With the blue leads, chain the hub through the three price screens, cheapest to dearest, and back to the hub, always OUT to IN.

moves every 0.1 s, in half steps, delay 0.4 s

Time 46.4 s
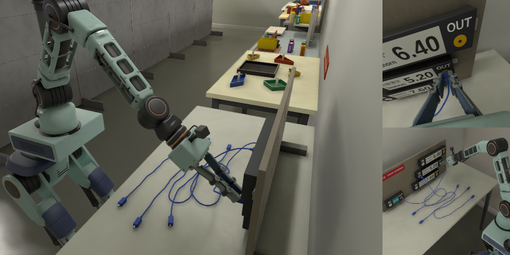C528 R526623390572563470461500408014e418528454

hold
hold
hold
R482490508501500503500
R461480517502502505500
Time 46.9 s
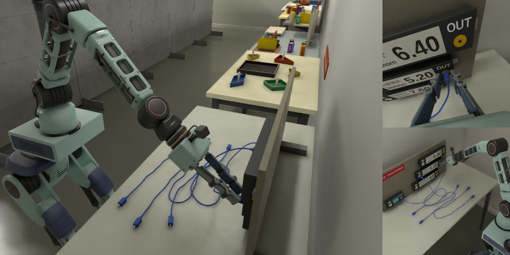C528 R526623390572563470461500408028e418528454

R437470530502514507500e456456543
R422472541503528508500
R421482545504534506500e446456552
R427500545504536506500e454470538
R436514540502538505500e471480532
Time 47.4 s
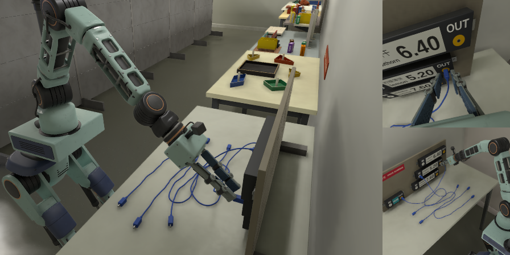C528 R522621392571564470460500408028e415525456

R443522545501536503500
R450530543501536503500
R455536541501536503500
R457538539500538500500
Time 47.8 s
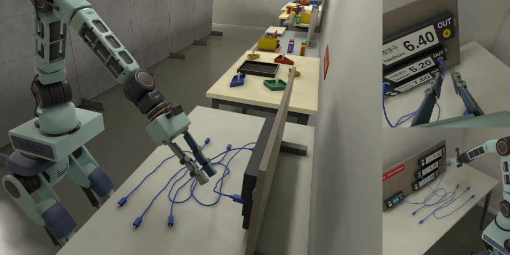C528 R507616401559567456440500420028e404516467

R459540540500538500500
R460544538497536501500
R462548537497536501500
R464556538496536499500
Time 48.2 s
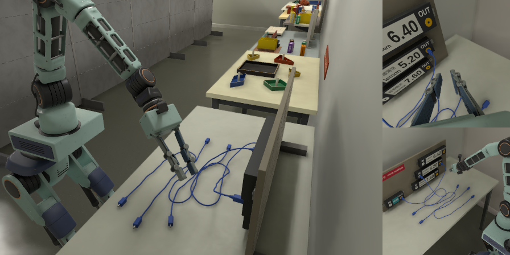C528 R495621410545568442421500439028e403514472

R470564534494536500500
R484574524492534499500
R497580514492530499500
R504564506492518499500
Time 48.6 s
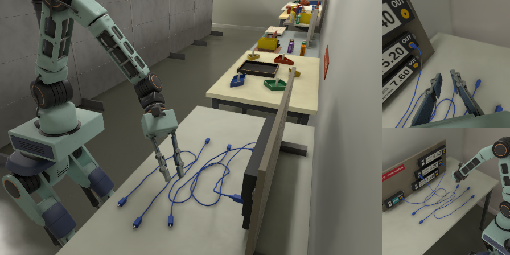C528 R487630418528567431407500463028e411516473

R506538500494508500500
R504516500
hold
R500500500
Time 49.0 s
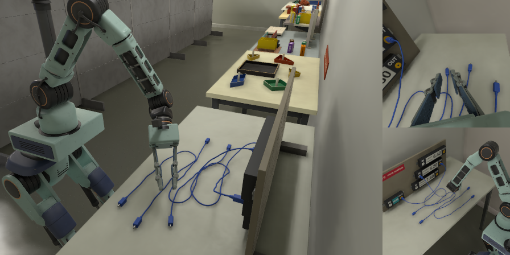C528 R483646424510562422401499487028e430528470

R500500500500500500500
hold
hold
hold
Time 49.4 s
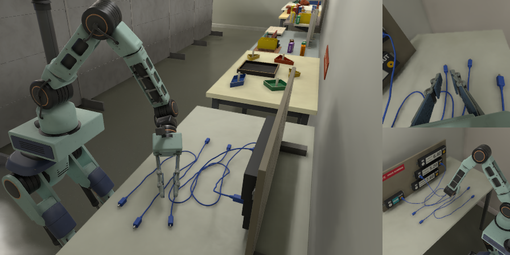C528 R484651424507559420400499491028e436533470

R503504486500502500500
R505510470498506499500
R507518458498510499500
R507524453500512500500
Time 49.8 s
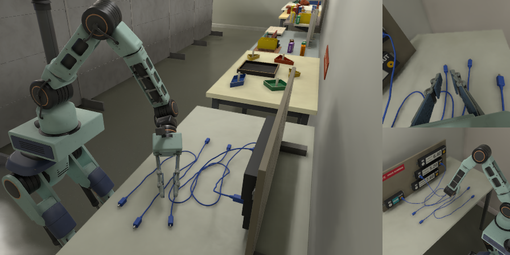C528 R484651424507559420400499491028e436533470

R508528456
R505530463
R502524477498500499500
R502518490
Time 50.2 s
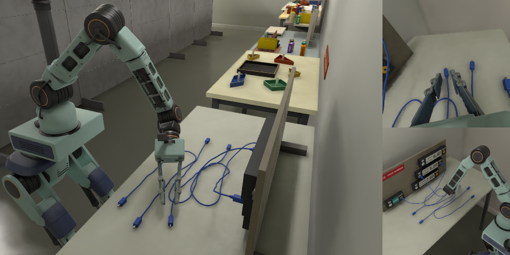C528 R485654417503559419400499496028e438536468

hold
R500502500
hold
R500500500500500500486
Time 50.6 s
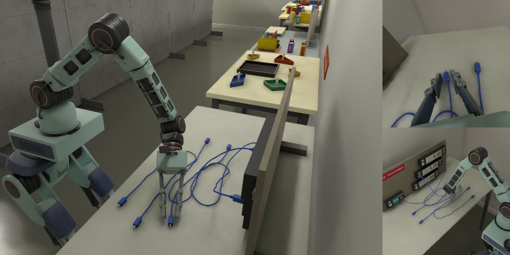C528 R486660410501558419400499499028e442542464

hold
hold
hold
R500502500
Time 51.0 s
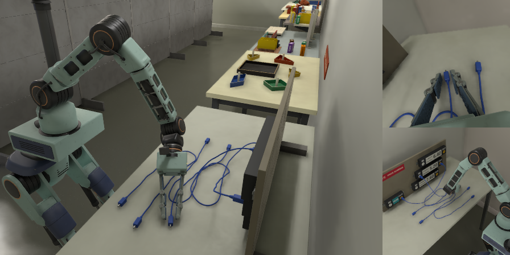C528 R486660410501558419400499498028e442543463

R500508500
R500510500
hold
R500510500502500501493
R498510499502500501493
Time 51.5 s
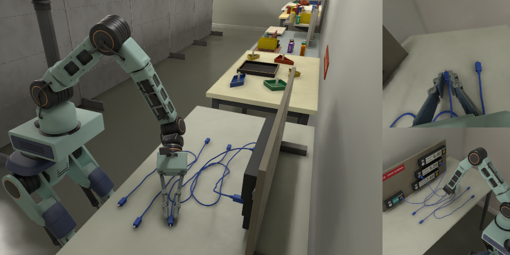C528 R486660410501558419400499499015e443543463

R498510499502500501493
hold
hold
hold
